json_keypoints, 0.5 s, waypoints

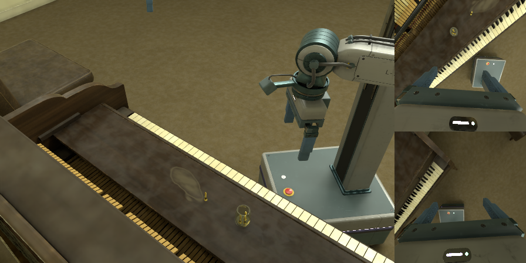R 725 -219 1077, 7 5 -100, 5 -100 -5, 110. L 397 471 1041, 4 0 -100, -2 -100 0, 110. Camera 646 1032 1599, -4 -73 -68, -100 9 -3
{"right": {"points": [717.0, -225.1, 1196.4, 721.6, -153.9, 1080.1, 728.3, -283.6, 1073.6]}, "left": {"points": [391.9, 471.3, 1161.2, 395.3, 405.8, 1041.6, 397.9, 535.8, 1041.1]}}

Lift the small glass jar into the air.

{"right": {"points": [687.3, -164.4, 1153.2, 703.7, -65.1, 1061.0, 746.2, -184.5, 1031.7]}, "left": {"points": [395.4, 503.0, 1083.7, 419.6, 431.5, 970.0, 438.2, 560.2, 967.4]}}
